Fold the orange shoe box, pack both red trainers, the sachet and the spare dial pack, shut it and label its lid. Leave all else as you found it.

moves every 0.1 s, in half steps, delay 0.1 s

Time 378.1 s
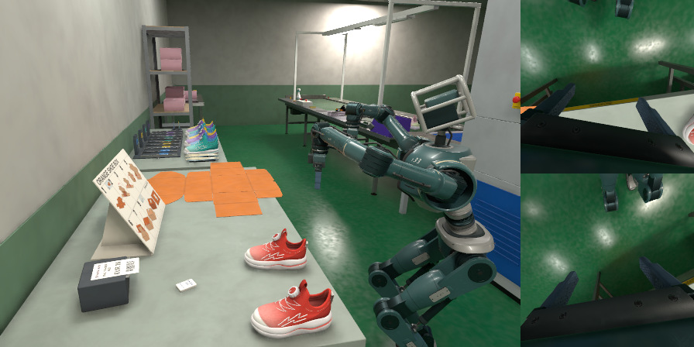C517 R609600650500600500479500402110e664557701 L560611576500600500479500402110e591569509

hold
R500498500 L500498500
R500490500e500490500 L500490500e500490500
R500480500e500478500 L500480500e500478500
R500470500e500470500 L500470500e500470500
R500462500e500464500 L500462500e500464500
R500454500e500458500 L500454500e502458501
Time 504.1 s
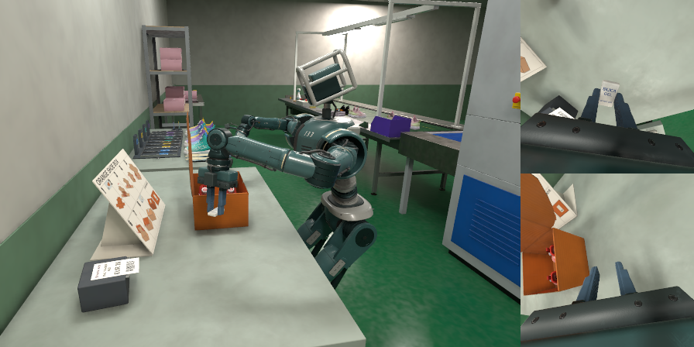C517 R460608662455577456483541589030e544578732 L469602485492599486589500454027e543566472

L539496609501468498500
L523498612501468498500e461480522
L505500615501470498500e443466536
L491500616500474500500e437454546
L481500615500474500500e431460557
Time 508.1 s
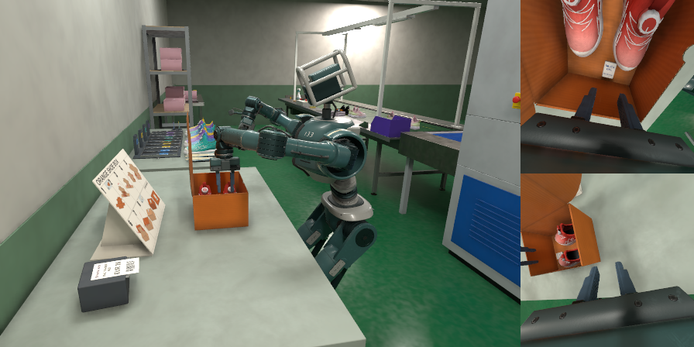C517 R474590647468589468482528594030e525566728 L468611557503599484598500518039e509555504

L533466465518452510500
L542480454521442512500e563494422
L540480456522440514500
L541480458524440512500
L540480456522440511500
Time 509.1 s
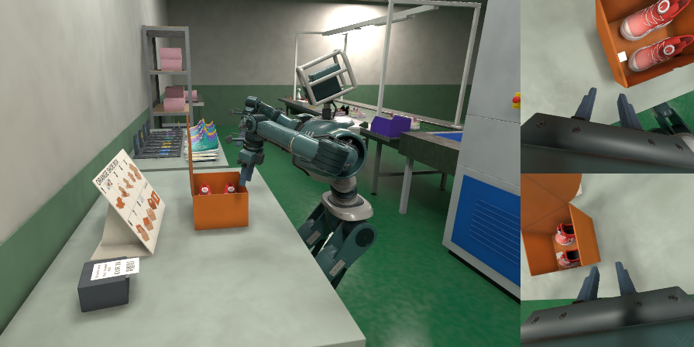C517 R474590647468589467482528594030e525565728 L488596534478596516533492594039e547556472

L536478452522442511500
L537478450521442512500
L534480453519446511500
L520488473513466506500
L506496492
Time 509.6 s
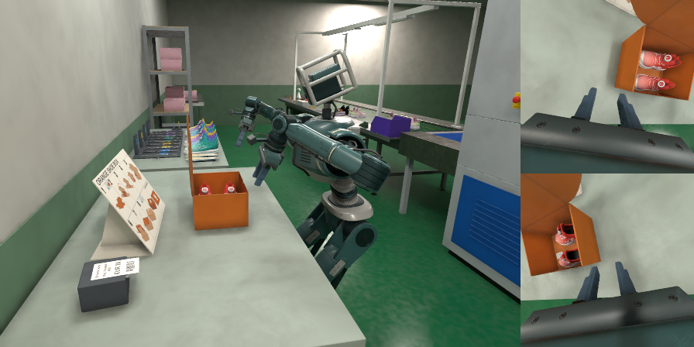C517 R474590647468589467482528594030e525565728 L498590521459589518484473595039e573565466

hold
L500500500500500500500
hold
hold
B499498504
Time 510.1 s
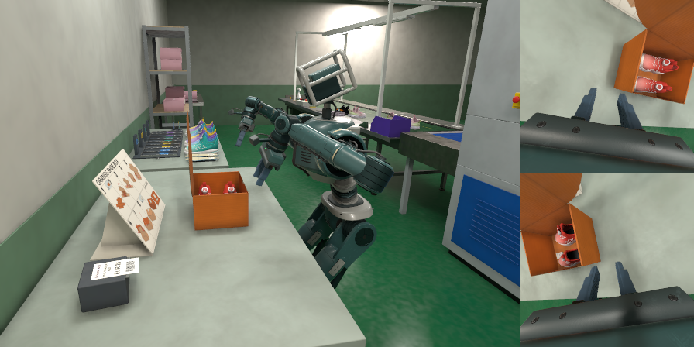C517 R474590647468589467482528594030e525565728 L498590521458589518482472594039e575566466

B497494511
B495490520
B493485528
B491481535
B489478542
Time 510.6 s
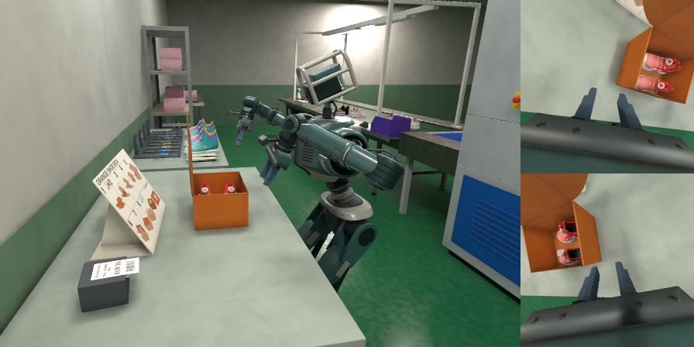C517 R472590646471589465476528593030e519565729 L505590521457589515475472593039e584566470

B488474549
B487471554
B486468559
B485466564
B485464567
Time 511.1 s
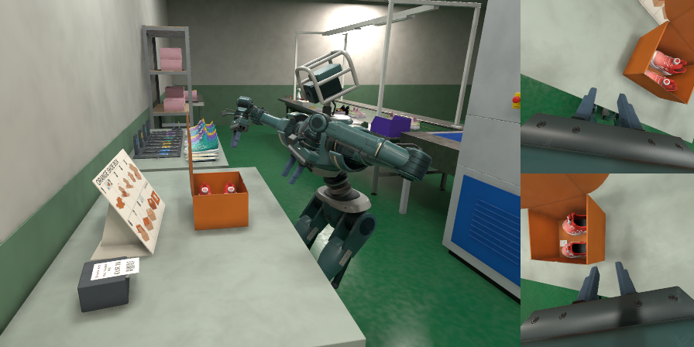C517 R468590641478589460457528586030e499565732 L526590526455589506457472586039e612566490

B484463569
B483462571
B483461572
B484461572
B484462570
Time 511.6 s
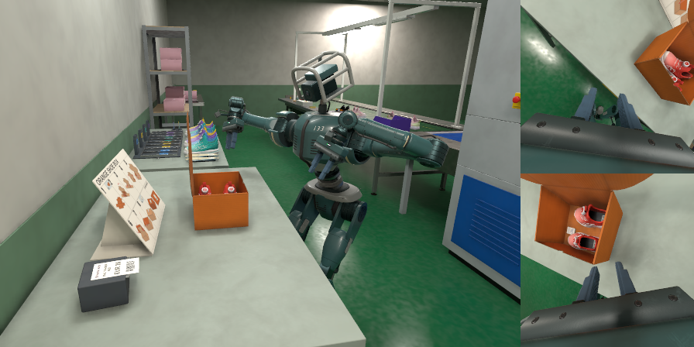C517 R465590633490589456436528571030e470565729 L551590538455589494436472571039e644566526

B484464568
B485465565
B486467562
B486469557
B487473551
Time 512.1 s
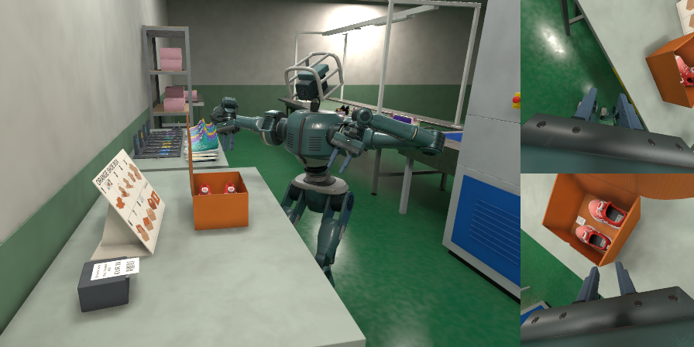C517 R464590625501589455420528553030e444565719 L571590554458589483420472553039e664566567

B489476545
B491480539
B493484531
B494488523
B496492515
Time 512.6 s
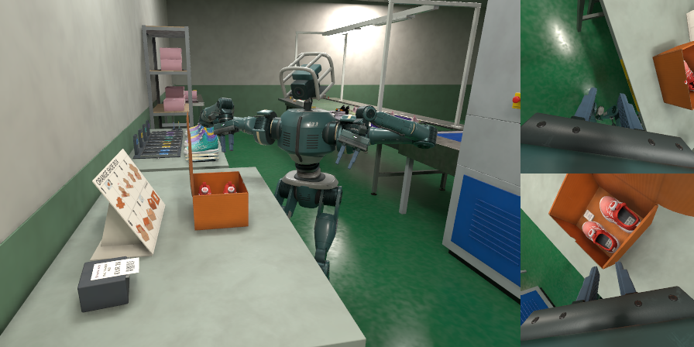C517 R464590621508589455413528541030e430565710 L581590567461589477413472540039e671566596

B498496508
hold
hold
hold
hold
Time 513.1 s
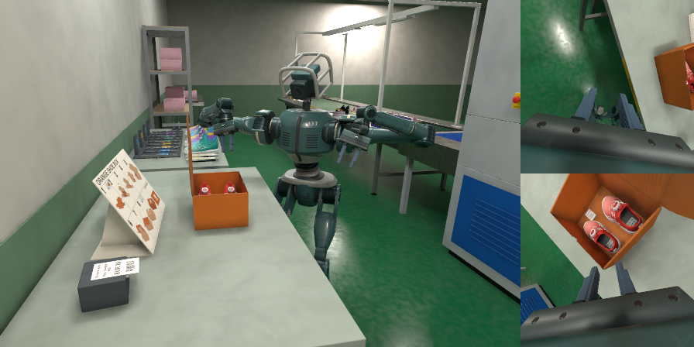C517 R464590620509589456412528539030e427565708 L582590568461589476412472538039e671566601

R468488544503512505540
R436476588508522512540
R424474606510526513536
R422478604510528513500
R418484603510530513500
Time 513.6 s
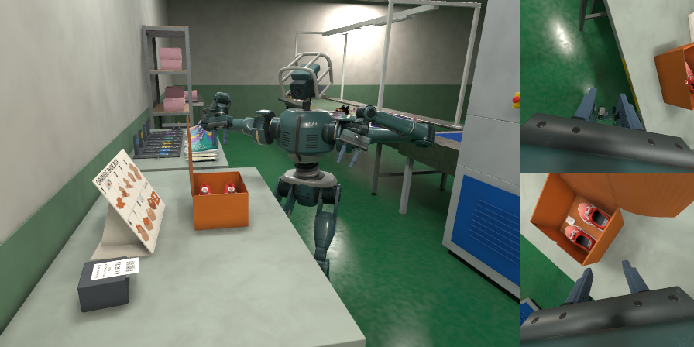C517 R451585638495591460418519553058e430572719 L582590569461589476412472538039e671566601

R416492602510532516500
R412502601507536519500
R407512597506538521500e553532571
R402520590505538522500e568510584
R396526582503538524500e577492586
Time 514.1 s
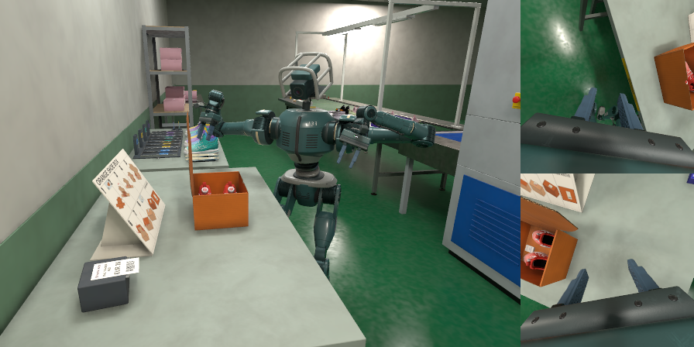C517 R427585664469591471437504578071e441584736 L582590568461589476412472538039e671566601

R389530571499536526500e579476577
R384532559495536527500e561482552
R379534547493534530500e541500532
R378538538491532529500e523506517
R377540537491532529500e507508504
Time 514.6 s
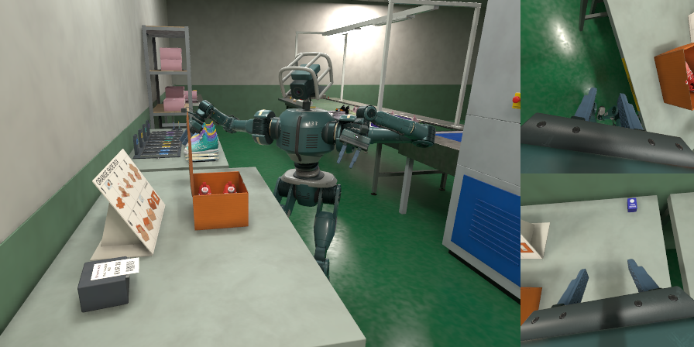C517 R396594681441579483466495594071e458581753 L582590568461589476412472538039e672566601

R378538536490532531500e497504497
R381540532491530529500e488506492
R382544531491528526500e477506483
R383550527491524523500e466508472
R390558522494520519500
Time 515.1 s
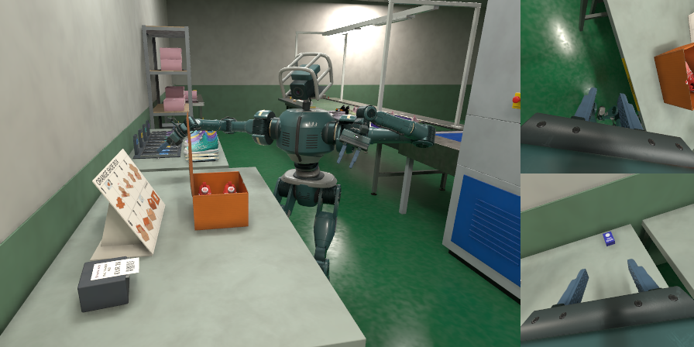C517 R363606691420560497495498600071e456583751 L582590568461589476412472538039e671566601

R396568514497514513500
R401578508498506509500
R405584503499502504500
R415580501
R448548500
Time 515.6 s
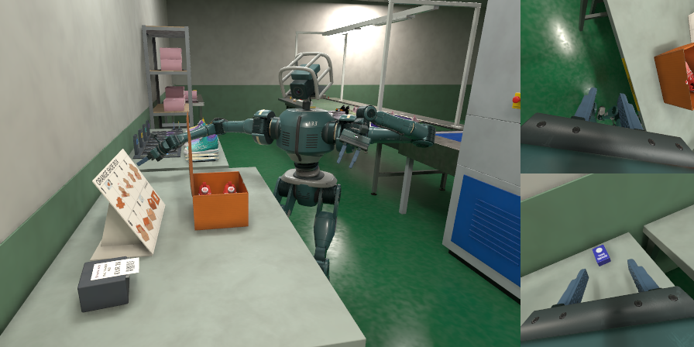C517 R336627694416554503504501600071e443581739 L582590569461589476412472538039e672566601

R482514500
hold
hold
hold
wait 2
R472524487500498500500
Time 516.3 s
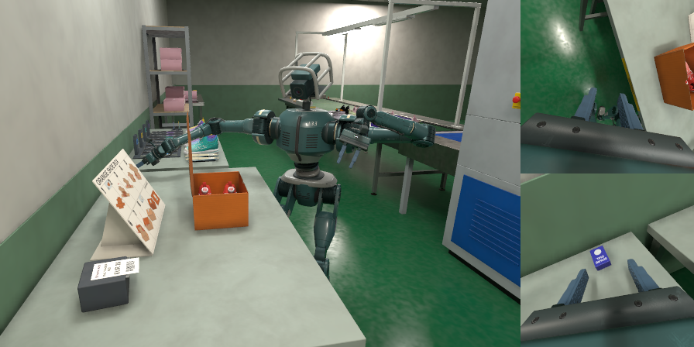C517 R332630694415553503503501600071e438580733 L582590568461589476412472538039e672566601

R445546475500496500500
R441548474500494500500
R449542480
R459532489500498500500e472504419
R467524493e483520436
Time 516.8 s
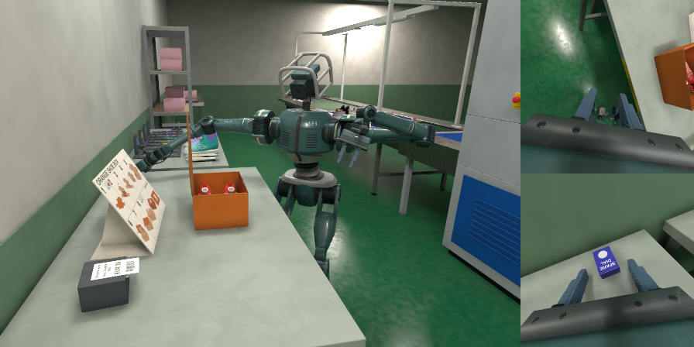C517 R320640690415553500500500600071e429576714 L582590568461589476412472538039e671566601

R470522498e490526441
R473520498e492532441
R483512499
hold
R496504502
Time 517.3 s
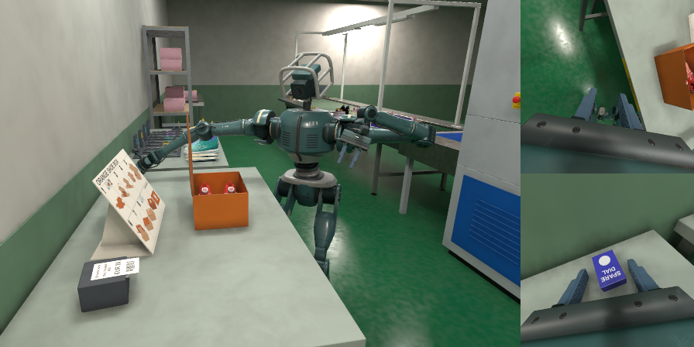C517 R313644688415553500500500600071e426581700 L582590568461589476412472538039e672566601

hold
hold
hold
hold
R500504500500498500460
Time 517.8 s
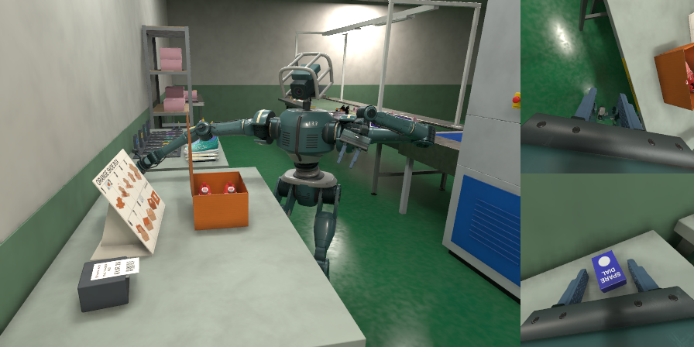C517 R313644689415553500500500600071e426581700 L582590568461589476412472538039e671566601

R500504500500498500460
R500504500498500499460
R501502496497500500464
hold
hold
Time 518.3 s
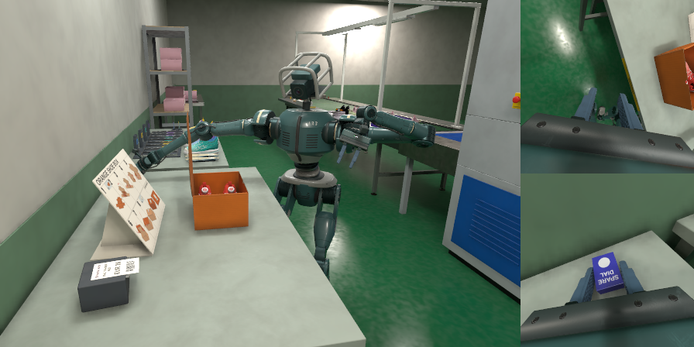C517 R313644689415553500500500600040e426581701 L582590568461589476412472538039e671566601

hold
R500504497
hold
hold
R515482497500500497500
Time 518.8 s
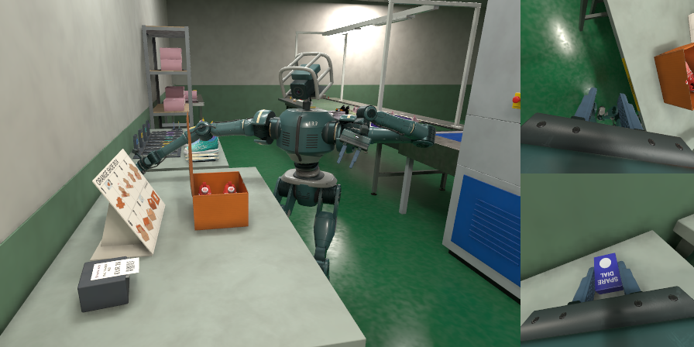C517 R313644689415553500500500600038e426581701 L582590568461589476412472538039e671566601

R531456497
R543434502
R551428501499498502500
R564424502
R578422504e550498595
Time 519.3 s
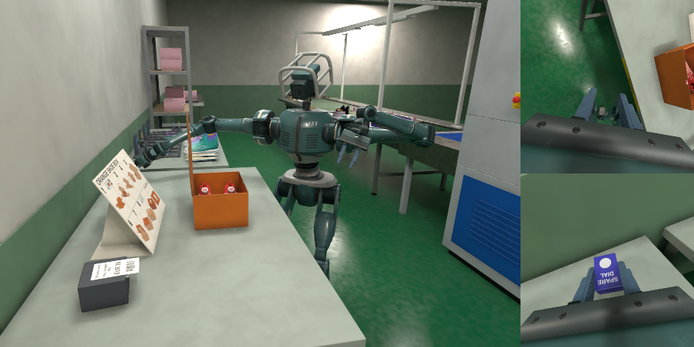C517 R324631688416554500500500600038e431576720 L582590568461589476412472538039e671566601

R590420503
R594424504
R597428501501498498500 L500500500
R599434498502494494500
R603442493506488490500
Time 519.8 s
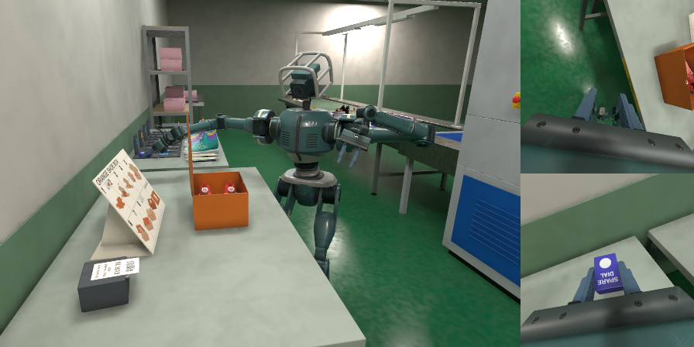C517 R349610688416554498498500600038e445576742 L582590568461589476412472538039e672566601

R610450488507482485500
R614458484507478480500e543496536
R617464479509474474500e536498528 Le497504497
R619470478510470472500e530496523
R619470478510470472500e523494517
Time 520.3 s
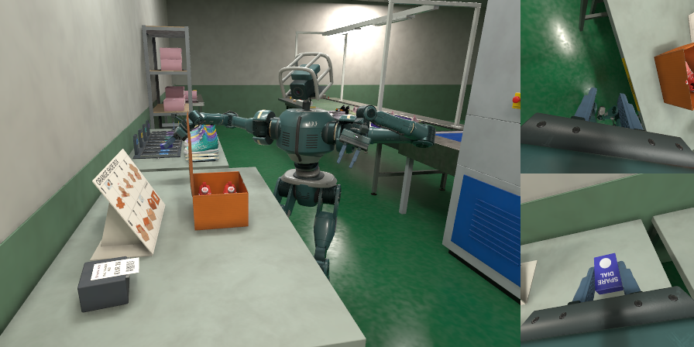C517 R380598683428569487478496597038e457574753 L582589568461589476412472538039e671566601

R619472478510470472500e513496509 Le502500501
R620472476510468472500e503498503
R618472469510466472500e490498494 Le502502501
R616472456508464472500e471496481
R610474444505464473500e458496469 Le502498501
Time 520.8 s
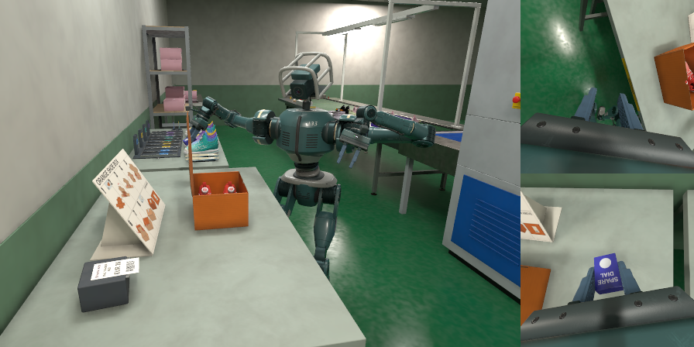C517 R412590675453585476449497586038e460573755 L582589568461589476412472538039e671566601

R605476432501462474500e444494458 Le500502500
R599482421499462476500e436492443
R592486413497462476500e430492430
R586494408494466479500
R582500404493470484500
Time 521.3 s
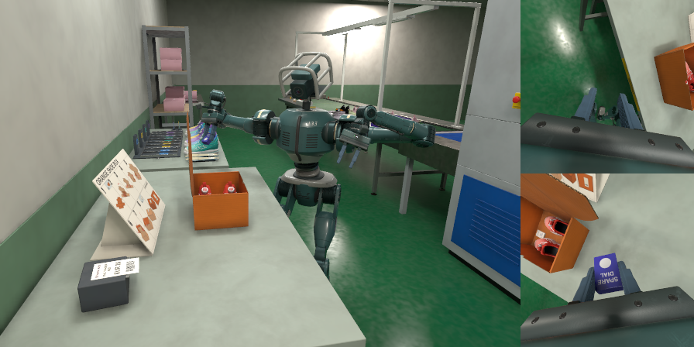C517 R439584654484592464423511563038e445571742 L582590568461589476412472538039e671566601

R577508403493474486500
R574516400493476486500
R570522399492478488500
R568522398491480489500
R553518422494484492500
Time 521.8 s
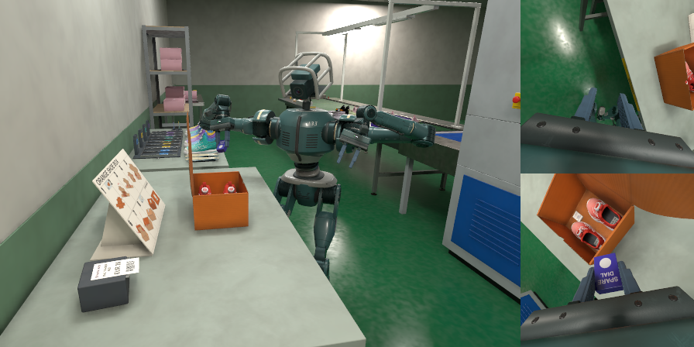C517 R459588627504590457413525543038e429570716 L582589568461589476412472538039e671566601

R525508464
hold
hold
hold
B501501498
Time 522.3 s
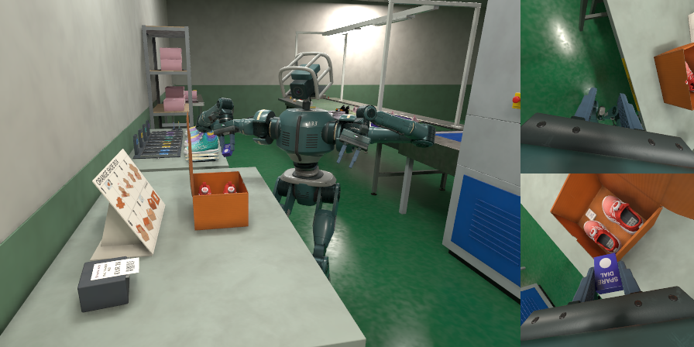C517 R464590620509589456412528538038e426571704 L582589569461589476412472538039e671566601

B502504492
B504508484
B507513475
B509517467
B511520460
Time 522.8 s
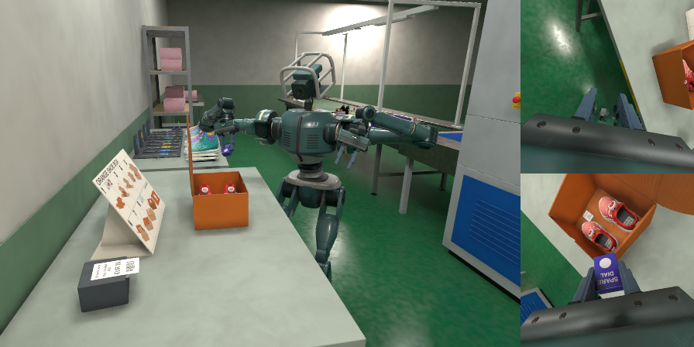C517 R464590622506589455414528543038e430571707 L578589564460589478414472544039e670566593

B513523453
B516526446
B517529441
B519532436
B520534432
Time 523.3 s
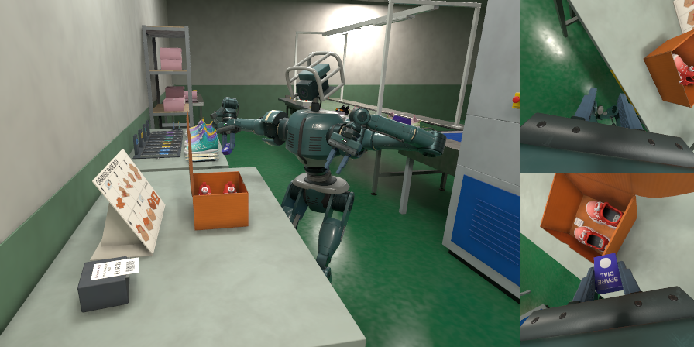C517 R464590628497589455425528560038e446571719 L564590548457589487425472560039e661566561

B521534429
B521535427
B522536426
B522536426
B521536427
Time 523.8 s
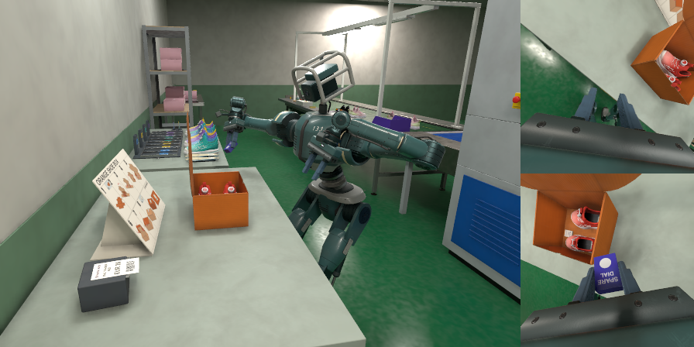C517 R466590637485589457444528578038e473571729 L540589533455589499444472578039e637566519

B520534430
B520533432
B519531436
B517529441
B515527446
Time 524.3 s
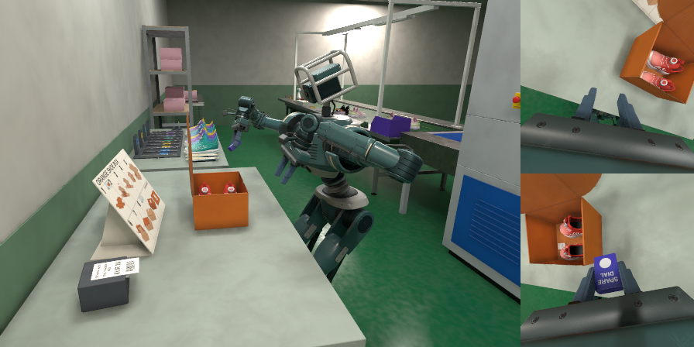C517 R469590645474589463466528590038e501571731 L515590525456589511466472590039e603566485

B513523453
B511520460
B509516468
R500500500 B507512475
B505508484
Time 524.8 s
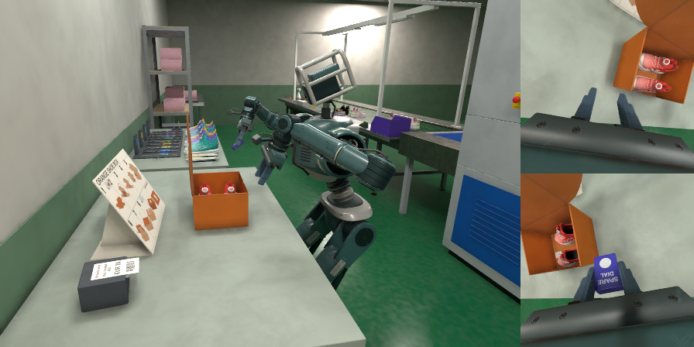C517 R473590648469589467480528594038e519571729 L498590523458589518481472594039e578566469

B502504492
hold
hold
hold
hold
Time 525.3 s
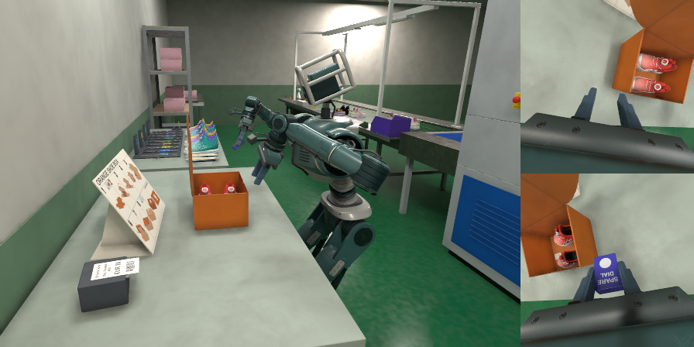C517 R473590649468589468482528594038e522572728 L496589523459589519483472595039e573566467

R491506455499522489500
R481514408497546479500
R474516389497554476500
R478514390495554475500
R481514392495554475500e406486394
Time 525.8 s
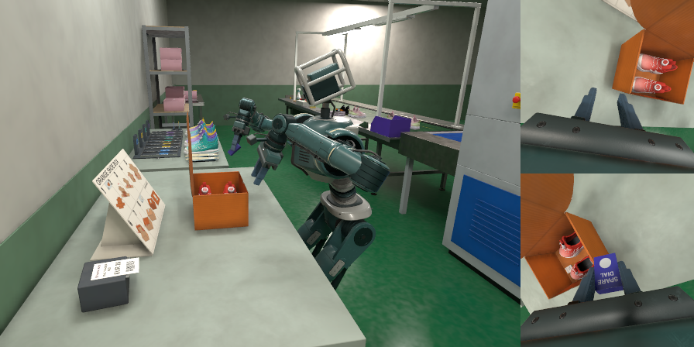C517 R469593630473593476518529594038e500572714 L496590523459589519483472594039e573566467

R480516391495554475500e423486393
R480514391494554476500
R480514391494554476500
R480514391497554476500
R479514388495554475500
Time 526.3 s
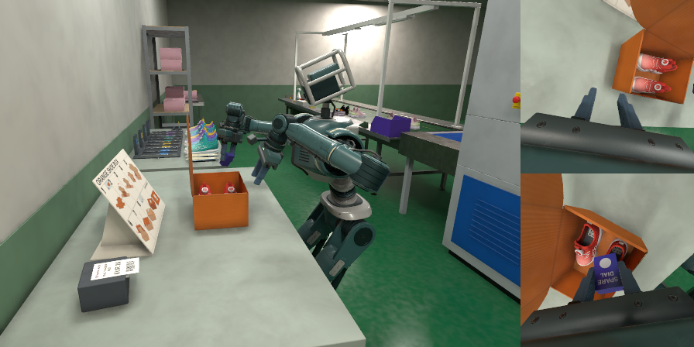C517 R463597600485598483567522571038e479569683 L496590523458589518483472595039e573566467

R479514388494554476500
R481514389494554476500
R479514388494554476500
R481514395494550476500
R489508436496532486500
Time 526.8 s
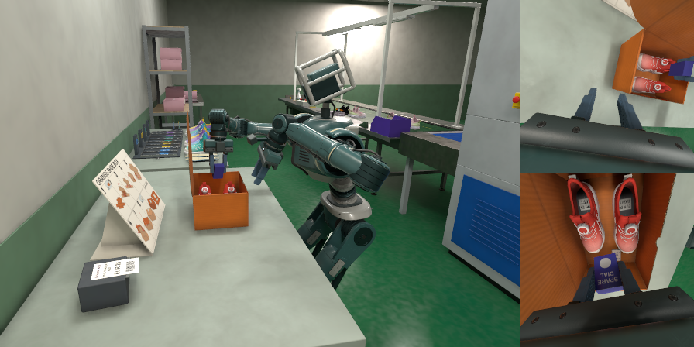C517 R458601570500599484596504527038e474568651 L496590523459589518483472595039e573566467

R494502479
R497498500497502500500
hold
R498506496496500499500
R498534472483500496500
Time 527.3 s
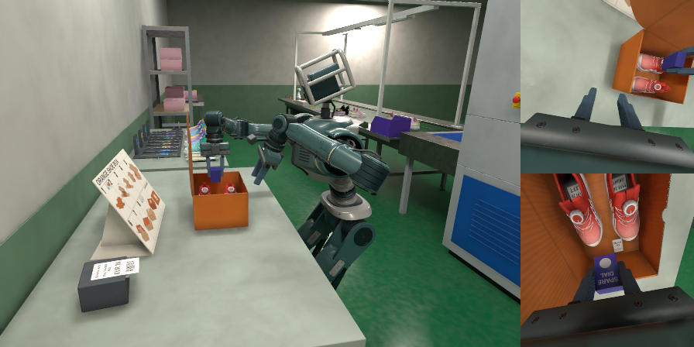C517 R457602564503598483598501518038e475568643 L496590523458589519483472594039e573566467

R496564449472500492500
R494582445471500494500
R496586455474502496500
R499590470481502497500
R500590484487500497500
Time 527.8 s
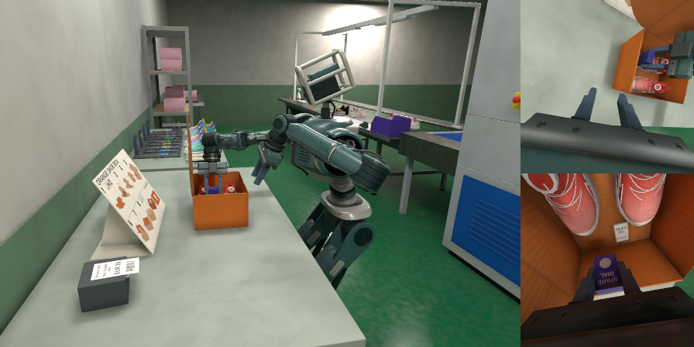C517 R457621553507592462599500517038e476582644 L496590523458589519483472594039e573566467

R499580492490500499500
R500564494494500500500
R500548497
R501536498500500500513
R500520500
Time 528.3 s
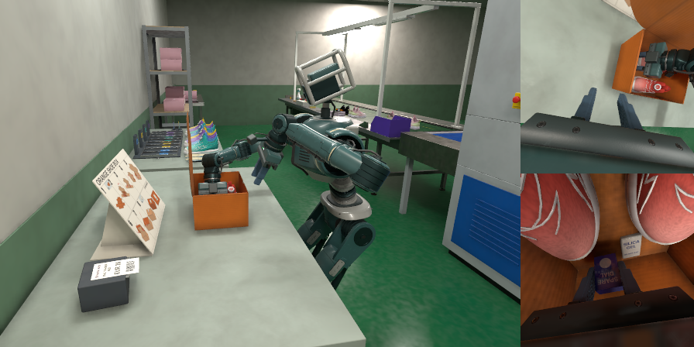C517 R457639551508590456598500517038e478594645 L496590523458589519483472594039e573566467

hold
hold
hold
hold
hold
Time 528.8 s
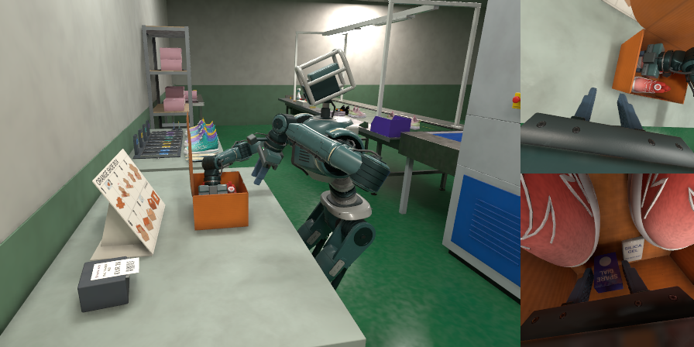C517 R457641551508590456598500517051e478595645 L496590523458589519483472594039e573566467

hold
hold
hold
hold
hold
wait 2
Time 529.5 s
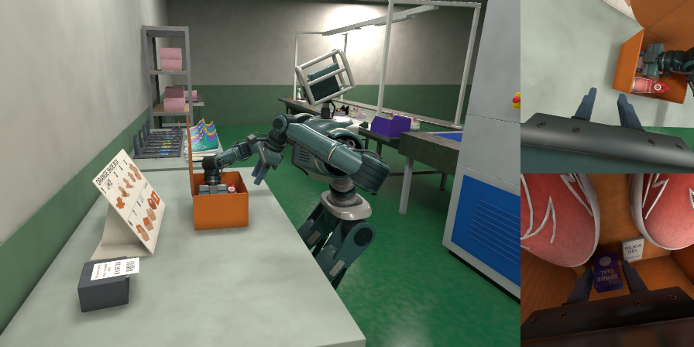C517 R457641551508590456598500517051e478595645 L496590523458589519483472594039e573566467

hold
hold
R499464510 L495482509496512499519
R498428521 L489464517491524498500
R494408532504500501500 L486458522488528498500
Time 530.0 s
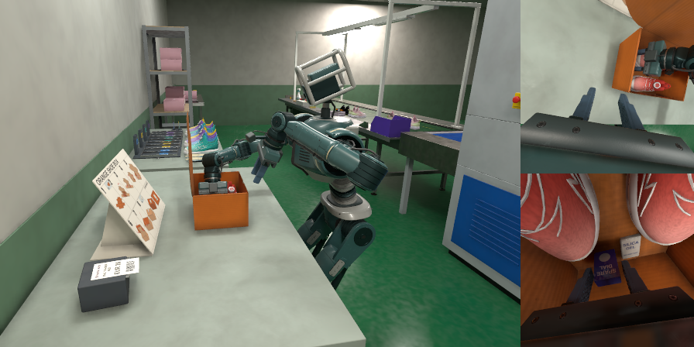C517 R456636552508590456598500517051e478594646 L495587524460590519488474596047e571565467

R495404537513500500500 L486460520488528498500
R495398540517500501500 L484462515491530498500
R494396545519500503500 L481466513491530498500
R492396546520500504500 L480468512490528499500
R492404546520494504507 L478470510490528499500
